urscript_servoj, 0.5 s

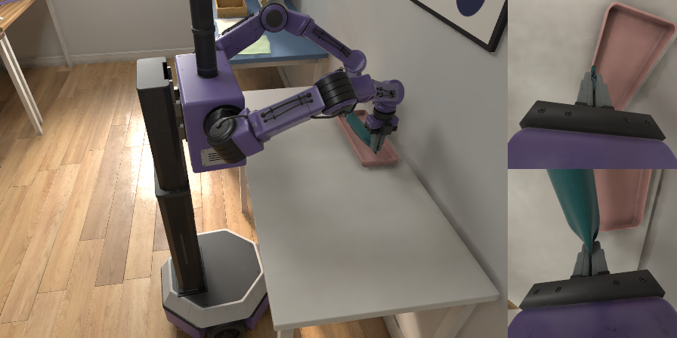R joints 120 11 40 71 115 77 -74, 597 -118 102, 0 0 -100, 100 -2 0, 7. L joints 129 -6 14 73 10 -67 -55, 593 120 101, 0 0 -100, 100 -3 0, 7. Torso joints 694. Base. Camera -50 -1057 893, 17 75 -64, 97 -23 -1
servoj([2.0894, 0.1957, 0.6901, 1.2465, 2.0008, 1.3369, -1.2998]) # right
rq_move(235) # right
servoj([2.2549, -0.1091, 0.2410, 1.2688, 0.1806, -1.1663, -0.9664]) # left
rq_move(235) # left
set_torso([0.694])
set_base([0.000, 0.000, 0.0000])

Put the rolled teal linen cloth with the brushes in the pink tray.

servoj([1.9248, 0.0097, 0.7040, 0.9960, 1.9814, 1.2509, -1.1559]) # right
servoj([2.0969, -0.0773, 0.1182, 1.0627, 0.2227, -1.1183, -1.1888]) # left
rq_move(236) # left
set_base([0.000, 0.000, -0.0001])
